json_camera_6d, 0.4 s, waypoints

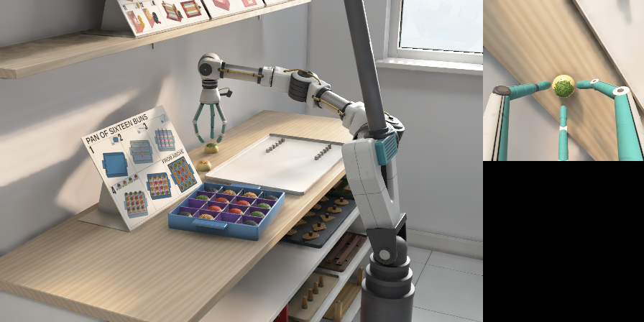R -118 -87 2601, 1 95 33, -8 32 -94, 56, tips 0 -34 200, 30 17 199, -30 17 200. Base. Camera 821, 0 -95 -33
{"arm": {"position": [-0.118, -0.087, 2.601], "rotation": [0.997, 0.021, -0.077, -0.080, 0.324, -0.943], "gripper": 0.056, "thumb": [0.000, -0.034, 0.200], "index": [0.030, 0.017, 0.199], "middle": [-0.030, 0.017, 0.200]}, "base": [0.000, 0.000, 0.000]}

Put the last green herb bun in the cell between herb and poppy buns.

{"arm": {"position": [-0.118, -0.060, 2.610], "rotation": [0.997, 0.021, -0.078, -0.080, 0.324, -0.943], "gripper": 0.048, "thumb": [0.000, -0.030, 0.199], "index": [0.026, 0.014, 0.198], "middle": [-0.024, 0.014, 0.198]}, "base": [0.000, 0.000, 0.001]}
